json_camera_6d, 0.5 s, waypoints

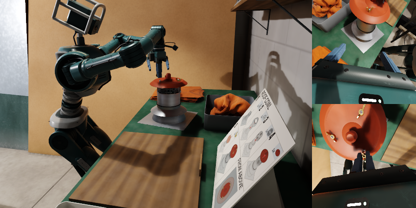R 16 -148 1159, 4 94 33, 25 31 -92, 12. L 19 -224 1417, 16 88 -44, -98 9 -18, 104. Base. Camera 1311, -3 -94 -33
{"right": {"position": [0.016, -0.148, 1.159], "rotation": [0.967, -0.116, 0.228, 0.253, 0.310, -0.916], "gripper": 0.012}, "left": {"position": [0.019, -0.224, 1.417], "rotation": [0.123, -0.461, -0.879, -0.979, 0.086, -0.183], "gripper": 0.104}, "base": [0.000, 0.000, 0.000]}

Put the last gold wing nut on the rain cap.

{"right": {"position": [0.020, -0.139, 1.162], "rotation": [0.967, -0.118, 0.228, 0.254, 0.310, -0.916], "gripper": 0.000}, "left": {"position": [0.019, -0.224, 1.417], "rotation": [0.123, -0.461, -0.879, -0.979, 0.086, -0.182], "gripper": 0.104}, "base": [0.000, 0.000, 0.000]}
